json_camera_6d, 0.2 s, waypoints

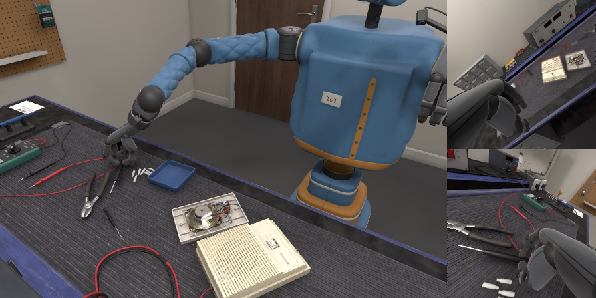R -297 49 894, 3 95 32, -97 -4 22, 0, tips 17 38 107, 25 60 109, 6 45 63, -14 43 56. L 402 -71 592, 0 83 55, 55 -46 70, 22, tips 17 -27 124, 25 -66 125, 6 -66 125, -14 -67 121. Camera 548, 0 -83 -55
{"right": {"position": [-0.297, 0.049, 0.894], "rotation": [-0.221, 0.315, -0.923, -0.975, -0.042, 0.219], "gripper": 0.000, "thumb": [0.017, 0.038, 0.107], "index": [0.025, 0.060, 0.109], "middle": [0.006, 0.045, 0.063], "ring": [-0.014, 0.043, 0.056]}, "left": {"position": [0.402, -0.071, 0.592], "rotation": [-0.836, -0.303, 0.457, 0.549, -0.461, 0.698], "gripper": 0.022, "thumb": [0.017, -0.027, 0.124], "index": [0.025, -0.066, 0.125], "middle": [0.006, -0.066, 0.125], "ring": [-0.014, -0.067, 0.121]}}

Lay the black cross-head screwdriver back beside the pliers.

{"right": {"position": [-0.297, 0.055, 0.899], "rotation": [-0.222, 0.313, -0.923, -0.975, -0.042, 0.220], "gripper": 0.000, "thumb": [0.018, 0.043, 0.105], "index": [0.024, 0.054, 0.106], "middle": [0.006, 0.045, 0.063], "ring": [-0.014, 0.043, 0.056]}, "left": {"position": [0.402, -0.071, 0.592], "rotation": [-0.836, -0.304, 0.457, 0.549, -0.460, 0.698], "gripper": 0.022, "thumb": [0.017, -0.027, 0.124], "index": [0.025, -0.066, 0.125], "middle": [0.006, -0.066, 0.125], "ring": [-0.015, -0.067, 0.121]}}
